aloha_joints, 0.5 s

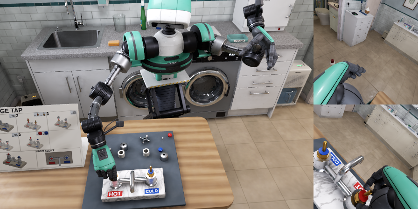R joints 51 44 -16 67 55 -74 -10, 622 -429 114, -2 8 -100, 99 11 -1, 19, tips 15 23 124, 15 71 126, 6 43 74, -9 40 65, -22 39 59. L joints 84 41 -26 107 57 -107 102, 526 191 480, 43 -65 -63, -72 -67 19, 96, tips 15 12 123, 21 -106 124, 4 -106 125, -13 -107 122, -28 -104 102. Torso joints 290. Base. Camera 1210 -414 923, -75 22 -63, 28 96 -1
[1.462, 0.715, -0.449, 1.864, 0.988, -1.867, 1.789, 1.00, 0.015, 0.012, 0.123, 0.021, -0.106, 0.124, 0.004, -0.106, 0.125, -0.013, -0.107, 0.122, -0.028, -0.104, 0.102, 0.890, 0.766, -0.273, 1.161, 0.965, -1.290, -0.178, 0.20, 0.015, 0.023, 0.124, 0.015, 0.071, 0.126, 0.006, 0.043, 0.074, -0.009, 0.040, 0.065, -0.022, 0.039, 0.059, 0.290, 0.000, 0.000, 0.000]

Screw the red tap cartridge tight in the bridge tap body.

[1.462, 0.715, -0.449, 1.864, 0.988, -1.867, 1.789, 1.00, 0.015, 0.012, 0.123, 0.021, -0.106, 0.124, 0.004, -0.106, 0.125, -0.013, -0.107, 0.122, -0.028, -0.104, 0.102, 0.909, 0.756, -0.275, 1.121, 0.994, -1.293, -0.254, 0.10, 0.015, 0.029, 0.124, 0.015, 0.063, 0.126, 0.006, 0.044, 0.074, -0.009, 0.040, 0.066, -0.021, 0.039, 0.060, 0.290, 0.000, 0.000, 0.000]
